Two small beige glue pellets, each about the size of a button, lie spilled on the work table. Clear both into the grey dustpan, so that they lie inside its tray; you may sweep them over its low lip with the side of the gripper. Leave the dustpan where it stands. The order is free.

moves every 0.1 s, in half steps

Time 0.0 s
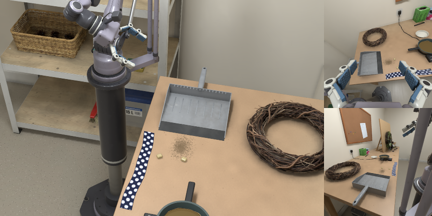C543 R486721551583554490474523406106

hold
R503510495
R507524485499496502500
R513546471497492505500
R522568457495488509488
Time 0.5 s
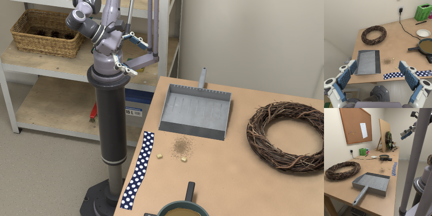C543 R488728546582556493477521405103

R525580452493486512500
R526588450491482515482
R526590450491480515500
R525592452490480517481
R524592454490478517500
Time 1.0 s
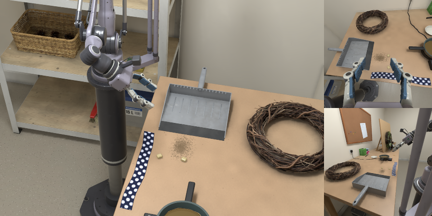C543 R496753533575567502493511401065

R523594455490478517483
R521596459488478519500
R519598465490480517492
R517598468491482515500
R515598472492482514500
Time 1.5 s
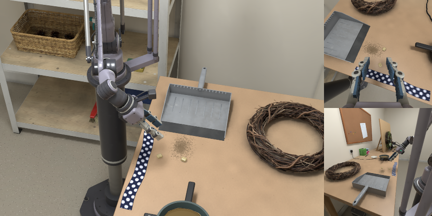C543 R502779523563577509512502401046

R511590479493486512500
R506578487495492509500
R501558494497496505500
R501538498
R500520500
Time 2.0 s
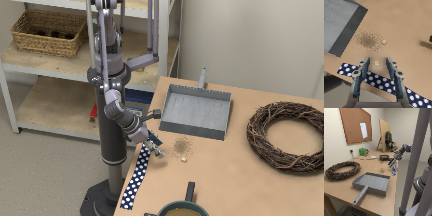C543 R503796520559580510518499402046

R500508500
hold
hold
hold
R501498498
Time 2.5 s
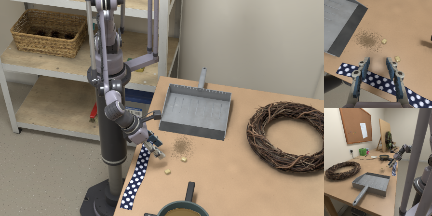C543 R503797520559580510518499402046

R504498490
R509496482501498498495
R516494466501494498500
R521494454501492498495
R521496454502494497500
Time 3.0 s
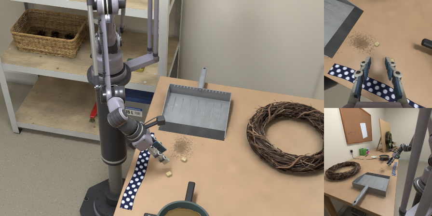C543 R507795512559580514522500402039

R516498463502496497500
R511502474
R508504484498498499500
hold
R501500498
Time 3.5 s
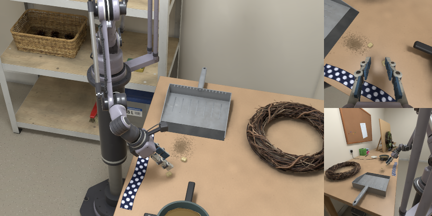C543 R509796507560579515524500403039

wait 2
R504502486501502498496
R508508475502502497494
R508522475500500496500
R505534480500500496500
R503532488
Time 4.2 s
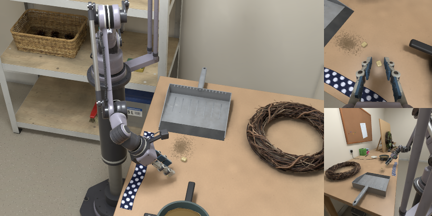C543 R511800502562577515523500403033

R502522497
R500510500
hold
hold
R500500500500500500466
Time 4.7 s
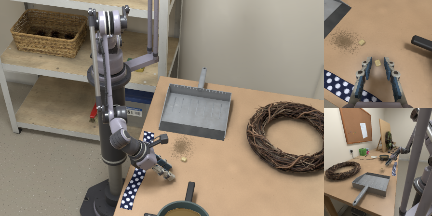C543 R511803502562577515523500403033

hold
hold
hold
hold
hold
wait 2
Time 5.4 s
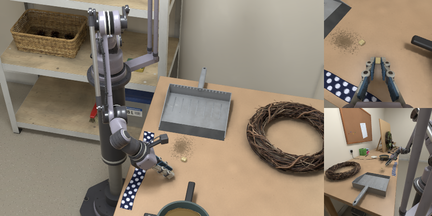C543 R511803502563577515523500403015

R505488508
R512476522
R527470545500496500500
R541470567500490500500
R550478582500486500500
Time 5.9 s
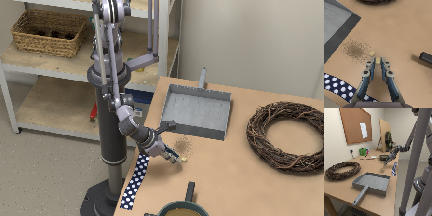C543 R518796513561577518528500404015

R554484587500484500500
R556490588499480502500
R556494588499478502500
R556498588500478500500
R556500588500478500500
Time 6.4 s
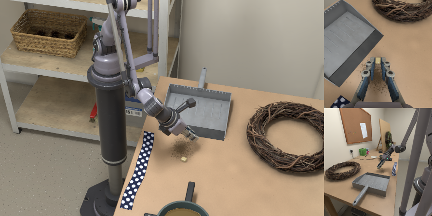C543 R533795538556578528546500411015

R558502589500480500500
R556506588502480501500
R555512586502482501500
R554516580500486500500
R547518569500492500500
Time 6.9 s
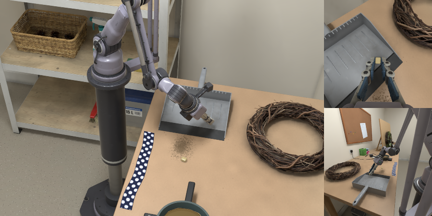C543 R548798561550579536559500419014

R538520554500496500500
R526520535
R516518517
R506510506
R502502501
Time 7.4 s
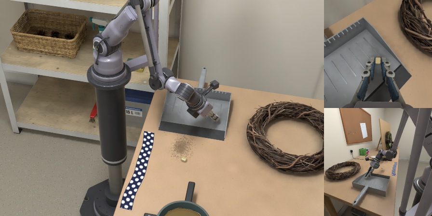C543 R552802568549579537560500420015

hold
hold
R500500500500500500517
hold
hold
hold
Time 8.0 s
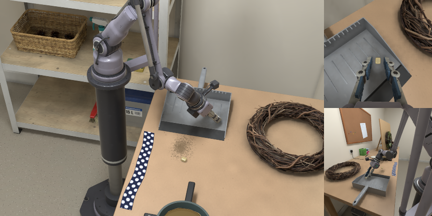C543 R553802568549579537560500420032

R498498499
R494488491
R485476479
R471468456500504500500
R456464433500508500504
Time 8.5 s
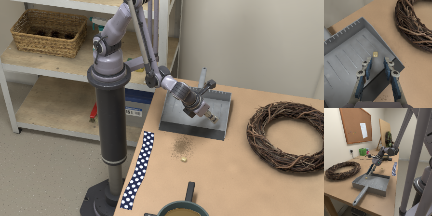C543 R548796560550579536558500419032

R450472418500514500500
R447480411500520500503
R446488408500522500500
R447496406500522500503
R450502406500522500500
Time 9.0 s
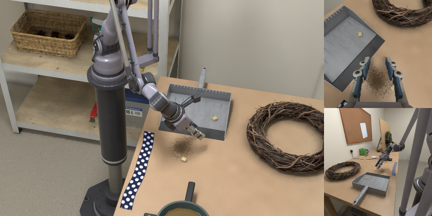C543 R534792536556578527542500409042

R451506411499520502500
R457510422499514502500
R467512440500508500500
R478514459500506500500
R489514477
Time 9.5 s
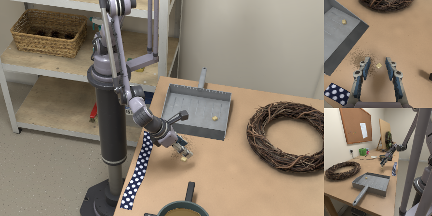C543 R525795519558578521533501406042

R495510490
hold
hold
hold
R499508502500500500496
R497518501497498501494
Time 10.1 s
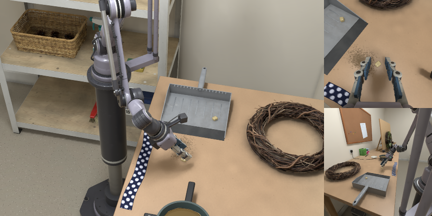C543 R524797519558579521533500406036

R498526499
R500530500500500500500
R500524500
R500514500
R500506500
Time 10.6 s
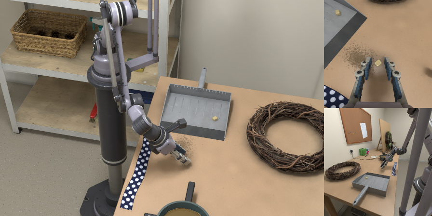C543 R524803518558579520533500406036

hold
hold
R500500500500500500464
hold
hold
hold
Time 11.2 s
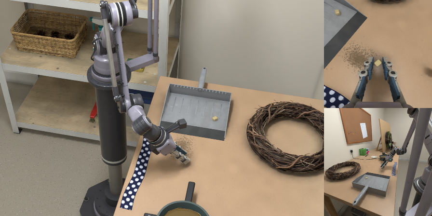C543 R524803518558579520533500406023

hold
hold
R502486508
R505472519500496500500
R514466546499488502500
R525468574499482502500
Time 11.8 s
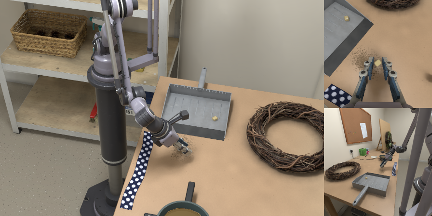C543 R526797526556579523539500408023

R531476592499474502500
R531486599499468502500
R533496600498464503500
R534502598498464503500
R534508598499468502500
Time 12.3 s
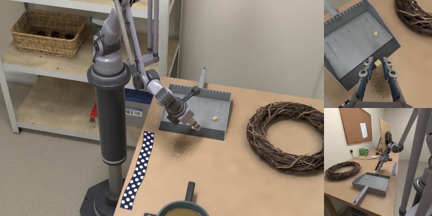C543 R534795552544582537565499424023

R534516594499472502500
R530522577502480501500
R523524559502488501500
R516522538
R509518520
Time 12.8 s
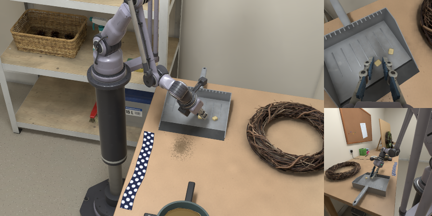C543 R541801569538582542574500433023

R505510508
R502504501
hold
hold
hold
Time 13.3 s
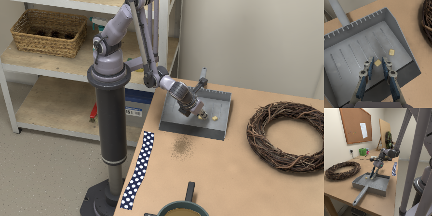C543 R541802570538582542574500433023

R500500500500500500517
hold
hold
hold
R500498500
R500486500
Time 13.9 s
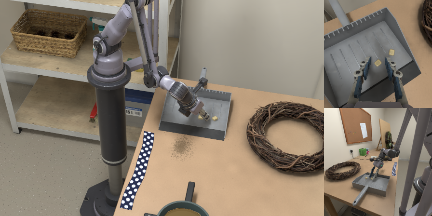C543 R541801570538582543574500433040

R499468497
R493444493
R487422487500500500537
R479412477
R473412472500500500540
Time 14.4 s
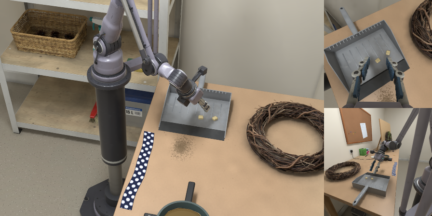C543 R538785566538582542574500433055

R469420467501500498540
R469432467501500498527
R475452473
R484470481
R492486490
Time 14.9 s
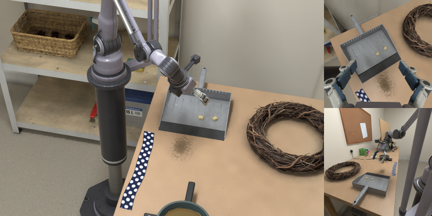C543 R531769559538582543574500433106

hold
hold
hold
hold
hold
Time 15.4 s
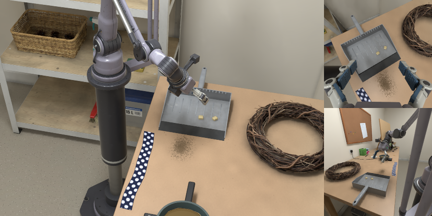C543 R531769559539582543574500433106

hold
hold
hold
hold
hold
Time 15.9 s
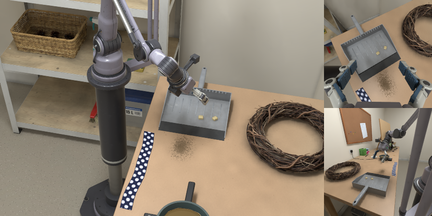C543 R531769559539582543574500433106

done
